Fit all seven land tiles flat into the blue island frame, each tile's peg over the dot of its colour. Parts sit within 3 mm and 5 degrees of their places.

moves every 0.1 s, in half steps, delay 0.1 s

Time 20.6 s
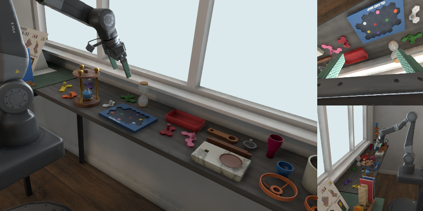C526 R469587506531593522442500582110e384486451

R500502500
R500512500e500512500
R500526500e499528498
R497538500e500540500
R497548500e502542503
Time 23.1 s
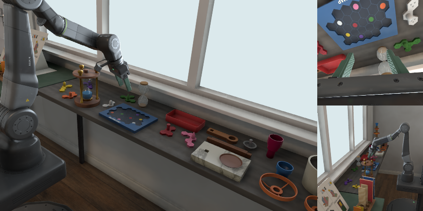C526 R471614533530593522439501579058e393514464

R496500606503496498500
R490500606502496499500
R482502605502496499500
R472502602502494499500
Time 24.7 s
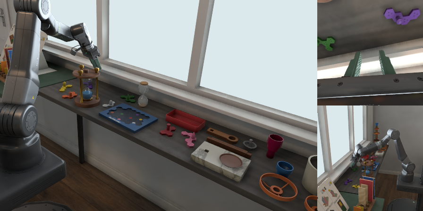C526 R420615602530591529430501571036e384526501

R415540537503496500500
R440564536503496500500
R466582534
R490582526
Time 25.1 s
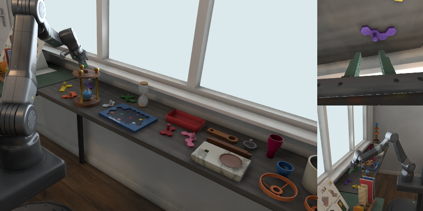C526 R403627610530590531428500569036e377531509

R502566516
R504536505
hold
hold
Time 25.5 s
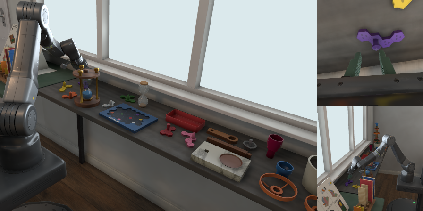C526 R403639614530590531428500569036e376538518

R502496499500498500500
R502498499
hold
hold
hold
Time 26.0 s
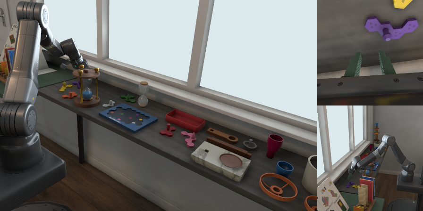C526 R403639614529590531427500568036e376538518

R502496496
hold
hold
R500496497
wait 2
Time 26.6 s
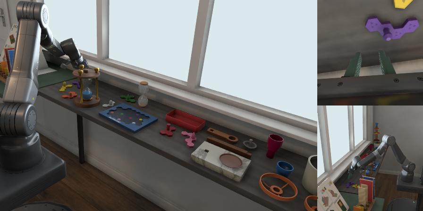C526 R403638614529590531427500568036e376538517

R486488495500502500500
R471480492
R450484491500504500500
R436496489500504500500
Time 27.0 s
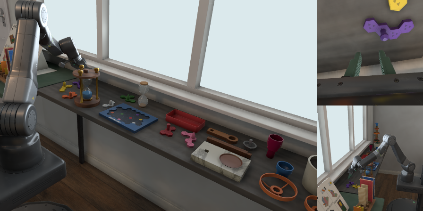C526 R401637613530590531428500569036e375537516

R445508494500504500500
R468516497
R487512500
R496502498
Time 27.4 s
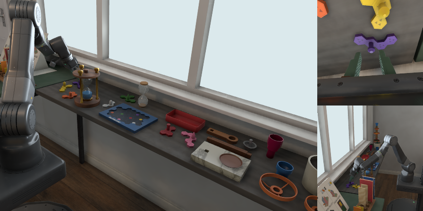C526 R389638612531590530430501571036e369537516

R499498498501500502500
hold
R502500499
R508512504
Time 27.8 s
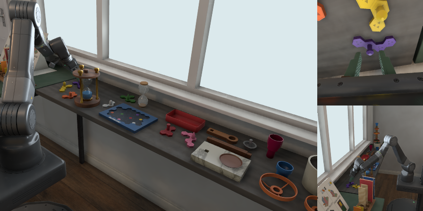C526 R388638612530591530430500571036e369537516

R513528510
R514532512
R513530510
R510520507
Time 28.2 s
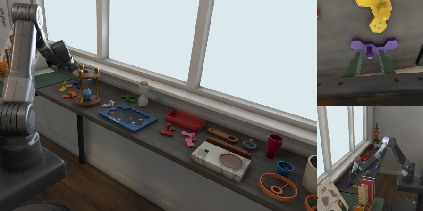C526 R391644614530591530430500571036e370540520

R505512504
R503504500
hold
hold
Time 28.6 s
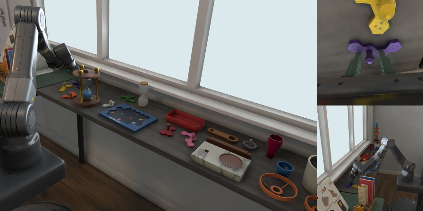C526 R392647616530591530430500571036e370543522

hold
R500498497500500500464
hold
hold
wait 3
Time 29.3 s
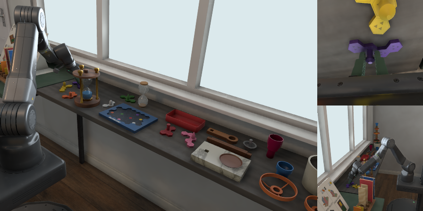C526 R392647616530591530430500571017e371543522

hold
hold
R500468497
R500436497
R500410497
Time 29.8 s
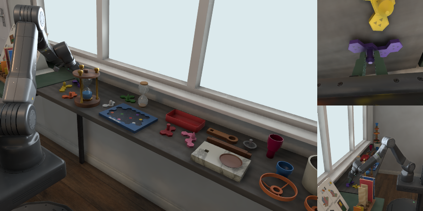C526 R392645616530591530430500571016e371542521

R505398496
R519396488500498500500
R536404478500496500500
R557424466500492500500
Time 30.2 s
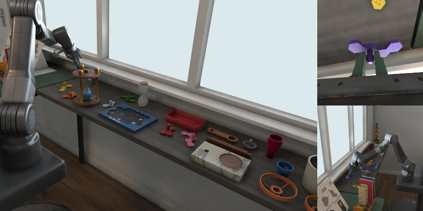C526 R395621614530591530429500570016e372534513

R574448456500488500500
R585472450500488500500
R590488446500488500500
R591496445500488500500
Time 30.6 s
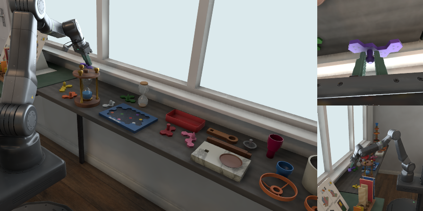C526 R412612605527591533423499564016e380527502

R591498441500486497500
R588498440500486497500
R586498439500488500500
R584498435500488500500
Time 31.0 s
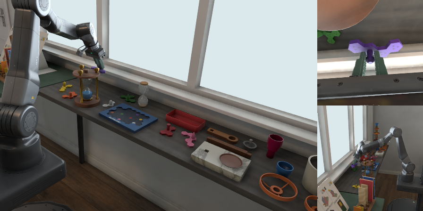C526 R432612592524590536417500555016e388522493

R582498432500488500500
R580498431500486500500
R579498429499486498500
R577498426499488498500
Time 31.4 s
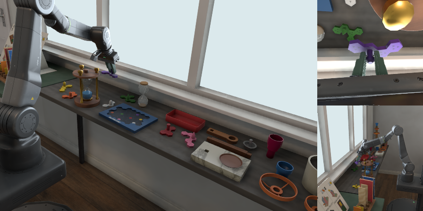C526 R450612577519590538411499546016e394519485

R573498424500488500500
R570498421500486500500
R568500418497486500500
R565500417499488498500
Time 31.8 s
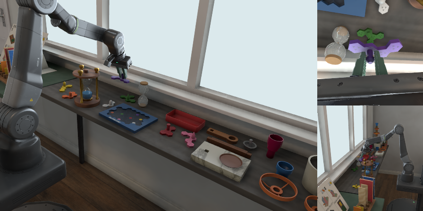C526 R466612560515590540407499537016e399518477

R562502417500488500500
R561512418500486500500
R559528422499488498500
R548554435499490498500
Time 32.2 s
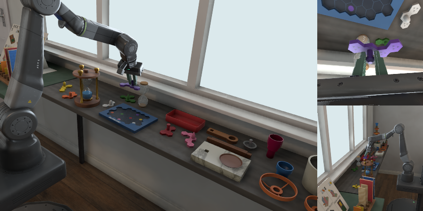C526 R481614542511590541404499528016e404517472

R537574449500492500500
R521578469
R507566487499498498500
R499538496
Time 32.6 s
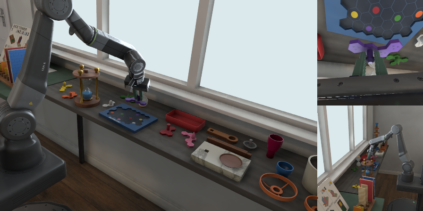C526 R488630533509590542403500523016e414521474

hold
hold
hold
hold
hold
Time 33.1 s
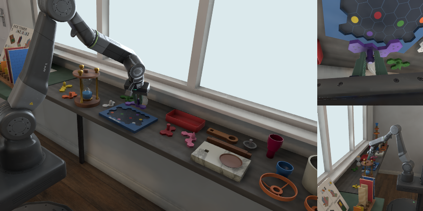C526 R488633532510591541403500522016e416522476

R498498501
R497498502
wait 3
R499514498
R498530497
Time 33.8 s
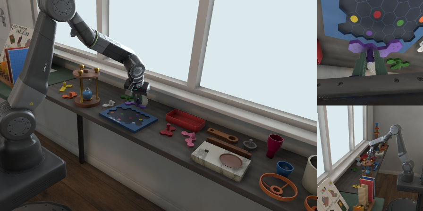C526 R488633533510591541403500522016e416522476

R499536498
R499532498
R497526500
R497518500
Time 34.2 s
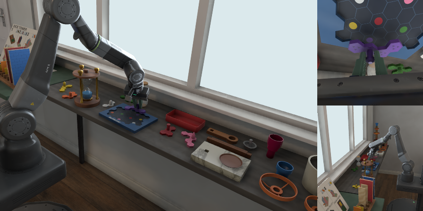C526 R488640533510591541403500522016e420524478

R499510498
R499510498
R499510498
R498510501
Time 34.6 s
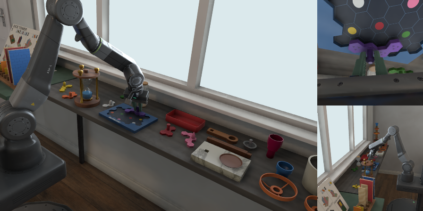C526 R488644533510591541403500523016e421525480

R498506501
hold
hold
R499498498500500500520
hold
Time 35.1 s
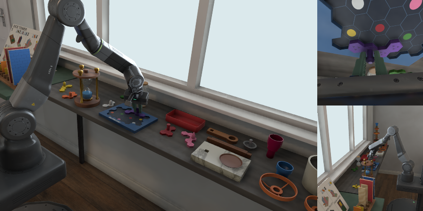C526 R488645533510591541403500522016e422526480

hold
hold
hold
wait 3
R497474500
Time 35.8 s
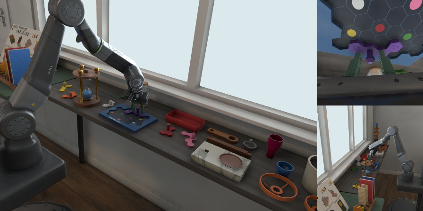C526 R488645533509591541403500522036e422526480

R495450504500502500500
R482442526498508501500
R469448552496514501500
R457466569496520501500
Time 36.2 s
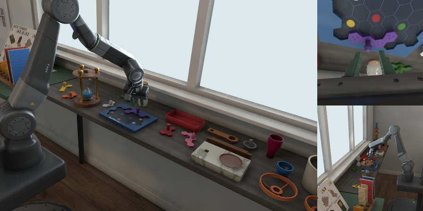C526 R486637535510591541403500525036e417523478

R453486577496522501500
R453498579494524502500
R453502579495524504500
R455508580497524502500
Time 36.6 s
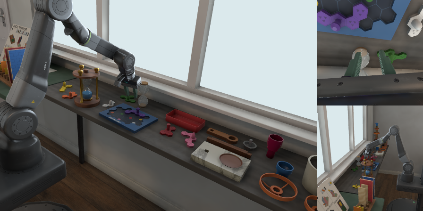C526 R477633552515593534409500541036e410523485

R461514578497522502500
R473524564497518502500
R489528544498514501500
R497516522
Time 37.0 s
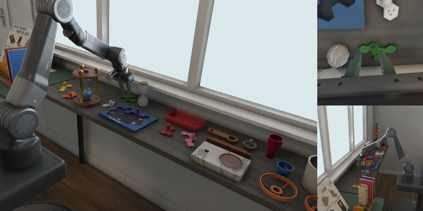C526 R468636568519594528417500555036e408527496

R498504504
hold
hold
hold
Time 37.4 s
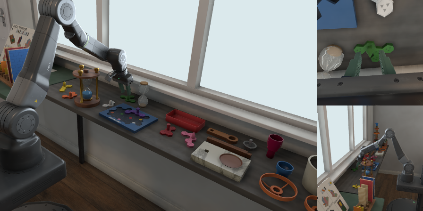C526 R468639571520594528418500558036e408529499

hold
hold
R500498497
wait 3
R505514506
R510530513
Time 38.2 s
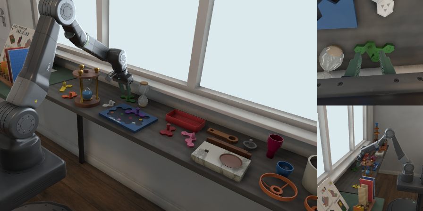C526 R468639571520594528418500557036e408529498

R511536514
R510530513
R506520508
R504512505
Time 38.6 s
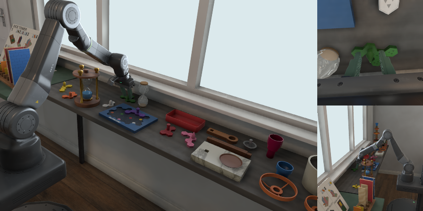C526 R471646575519594527418500557036e411533504

R501504502
hold
hold
R499498498500500500464
hold
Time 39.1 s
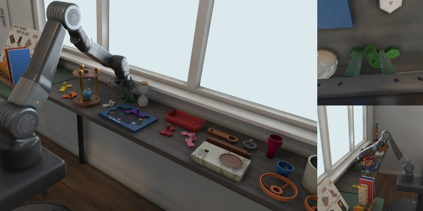C526 R471648575520594528418500557036e412534505

hold
hold
hold
hold
hold
